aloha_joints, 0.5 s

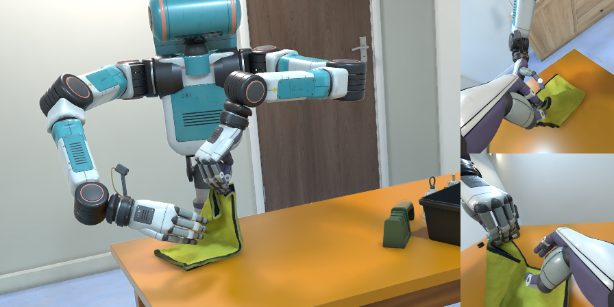R joints 99 23 -143 60 -145 -59 -57, 589 -31 93, -55 69 -47, 77 64 5, 44, tips 15 18 122, 21 77 123, 4 77 123, -13 78 120, -27 79 107. L joints 90 34 -82 92 93 -69 -9, 550 33 156, -13 14 -98, -37 91 17, 0, tips 16 -38 123, 22 -53 121, 5 -52 125, -13 -48 119, -27 -50 106. Torso joints 315. Camera 1951 49 507, -98 1 -20, 3 99 -10
[1.569, 0.586, -1.428, 1.608, 1.617, -1.198, -0.165, 0.00, 0.016, -0.038, 0.123, 0.022, -0.053, 0.121, 0.005, -0.052, 0.125, -0.013, -0.048, 0.119, -0.027, -0.050, 0.106, 1.732, 0.393, -2.494, 1.050, -2.538, -1.025, -0.998, 0.48, 0.015, 0.018, 0.122, 0.021, 0.077, 0.123, 0.004, 0.077, 0.123, -0.013, 0.078, 0.120, -0.027, 0.079, 0.107, 0.315]

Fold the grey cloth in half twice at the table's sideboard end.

[1.569, 0.586, -1.428, 1.608, 1.617, -1.198, -0.165, 0.00, 0.017, -0.059, 0.113, 0.020, -0.043, 0.117, 0.005, -0.043, 0.120, -0.013, -0.048, 0.119, -0.027, -0.050, 0.106, 1.711, 0.386, -2.476, 1.023, -2.551, -1.066, -1.040, 0.48, 0.015, 0.018, 0.122, 0.021, 0.077, 0.123, 0.004, 0.077, 0.123, -0.013, 0.079, 0.120, -0.027, 0.079, 0.107, 0.315]
